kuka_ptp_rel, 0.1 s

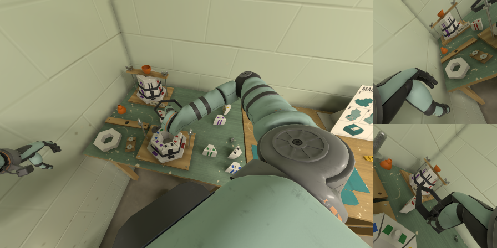R joints 66 55 -88 121 50 -112 150, 479 -204 148, 29 -12 -95, 88 -36 31, 0, tips 13 33 104, 17 46 105, 3 46 105. L joints 30 57 -23 114 76 -85 47, 487 260 192, 0 0 -100, -94 34 0, 50, tips 13 -8 105, 17 -71 106, 4 -71 105. Torso joints 303. Base. Head -33 50. Camera 92 -41 644, 49 -35 -80, -54 -84 4

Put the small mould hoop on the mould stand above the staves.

R: PTP_REL {A1 -3.61, A2 -1.89, A3 1.86, A4 3.61, A5 0.75, A6 -6.89, A7 2.35}
R: GRIP(0.0)
L: PTP_REL {A1 -0.07, A2 -0.06, A3 -0.03, A4 -0.05, A5 -0.11, A6 0.08, A7 -0.07}
L: GRIP(51.1)
